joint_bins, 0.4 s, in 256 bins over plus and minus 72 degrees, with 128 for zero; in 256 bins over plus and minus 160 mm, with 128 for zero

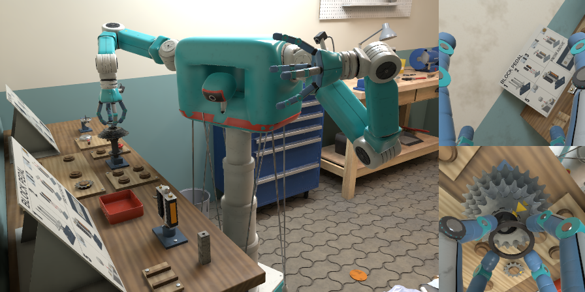R joints 49 103 -57 140 90 -73 -15, 279 -386 1041, 2 -2 -100, 37 93 -1, 42, tips 0 -28 123, 28 0 123, 0 27 123, -28 0 123. L joints 8 44 43 125 -70 75 -115, 370 367 1286, 63 -78 -7, -78 -62 -5, 126, tips 0 73 123, 73 0 123, 0 -73 123, -73 0 123. Torso joints 542. Base. Camera 1057 740 1397, -74 -58 -34, -61 79 -2

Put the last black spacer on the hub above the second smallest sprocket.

124 128 126 128 123 132 128 55 128 128 128 128 128 128 128 128 128 128 128 128 128 128 128 128 128 128 128 255 128 128 128 128 128 128 128 128 128 128 128 128 128 128 128 128
